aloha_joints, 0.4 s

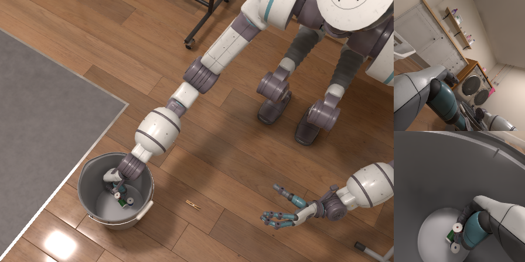R joints 63 19 -7 64 3 -74 100, 801 -438 87, 17 33 -93, -7 -94 -35, 10, tips 21 41 152, 30 73 154, 6 71 153. L joints 35 41 -31 99 3 36 100, 587 105 348, 12 -99 -1, -95 -12 -30, 119, tips 21 13 152, 30 -130 154, 6 -130 154. Torso joints 73. Camera 1238 42 1913, -42 -18 -89, -52 85 8
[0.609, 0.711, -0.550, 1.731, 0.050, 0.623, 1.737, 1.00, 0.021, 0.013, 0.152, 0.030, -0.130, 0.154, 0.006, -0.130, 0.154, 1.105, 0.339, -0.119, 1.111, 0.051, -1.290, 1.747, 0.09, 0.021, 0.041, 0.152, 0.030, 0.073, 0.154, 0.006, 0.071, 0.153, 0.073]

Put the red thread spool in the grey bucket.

[0.609, 0.711, -0.550, 1.731, 0.051, 0.624, 1.738, 1.00, 0.021, 0.013, 0.152, 0.030, -0.130, 0.154, 0.006, -0.130, 0.154, 1.129, 0.328, -0.124, 1.035, 0.042, -1.248, 1.742, 0.10, 0.021, 0.040, 0.152, 0.030, 0.074, 0.154, 0.006, 0.071, 0.153, 0.074]
